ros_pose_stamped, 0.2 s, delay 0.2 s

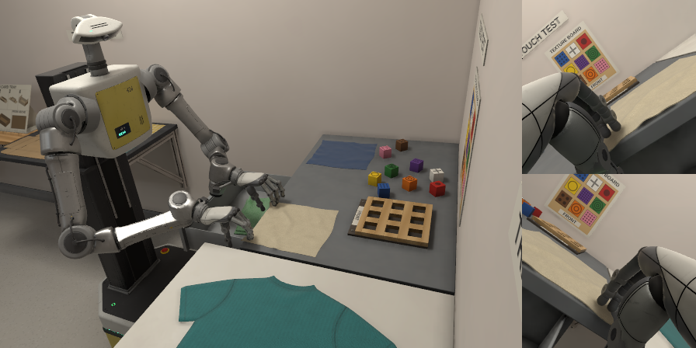R 665 -176 793, 61 2 -79, 79 3 61, 70, tips 7 -26 126, 25 60 136, 6 60 135, -11 86 132. L 670 22 793, 62 -2 -79, -79 3 -62, 54, tips 9 10 133, 25 -60 136, 7 -60 135, -11 -86 132. Base. Camera 1180 -1021 1528, -41 78 -47, 91 41 -11
right_pose: {position: {x: 0.6648, y: -0.1758, z: 0.7930}, orientation: {x: 0.657, y: 0.681, z: 0.233, w: 0.225}}
right_gripper: {position: 0.0699}
right_thumb: {thumb_x: 0.0068, thumb_y: -0.0260, thumb_z: 0.1263}
right_index: {index_x: 0.0249, index_y: 0.0600, index_z: 0.1357}
right_middle: {middle_x: 0.0064, middle_y: 0.0602, middle_z: 0.1352}
right_ring: {ring_x: -0.0111, ring_y: 0.0859, ring_z: 0.1316}
left_pose: {position: {x: 0.6702, y: 0.0222, z: 0.7934}, orientation: {x: -0.657, y: 0.680, z: -0.235, w: 0.225}}
left_gripper: {position: 0.0538}
left_thumb: {thumb_x: 0.0088, thumb_y: 0.0099, thumb_z: 0.1330}
left_index: {index_x: 0.0250, index_y: -0.0601, index_z: 0.1356}
left_middle: {middle_x: 0.0067, middle_y: -0.0601, middle_z: 0.1353}
left_ring: {ring_x: -0.0115, ring_y: -0.0861, ring_z: 0.1315}
base: {forward: 0.0000, left: 0.0000, turn_left: 0.000}

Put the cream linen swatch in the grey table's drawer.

right_pose: {position: {x: 0.6685, y: -0.1754, z: 0.7869}, orientation: {x: 0.656, y: 0.681, z: 0.234, w: 0.225}}
right_gripper: {position: 0.0695}
right_thumb: {thumb_x: 0.0071, thumb_y: -0.0265, thumb_z: 0.1266}
right_index: {index_x: 0.0245, index_y: 0.0600, index_z: 0.1349}
right_middle: {middle_x: 0.0063, middle_y: 0.0594, middle_z: 0.1359}
right_ring: {ring_x: -0.0110, ring_y: 0.0860, ring_z: 0.1316}
left_pose: {position: {x: 0.6752, y: 0.0221, z: 0.7877}, orientation: {x: -0.656, y: 0.680, z: -0.236, w: 0.226}}
left_gripper: {position: 0.0535}
left_thumb: {thumb_x: 0.0085, thumb_y: 0.0098, thumb_z: 0.1326}
left_index: {index_x: 0.0245, index_y: -0.0599, index_z: 0.1357}
left_middle: {middle_x: 0.0066, middle_y: -0.0605, middle_z: 0.1351}
left_ring: {ring_x: -0.0114, ring_y: -0.0858, ring_z: 0.1315}
base: {forward: 0.0001, left: -0.0001, turn_left: 0.000}
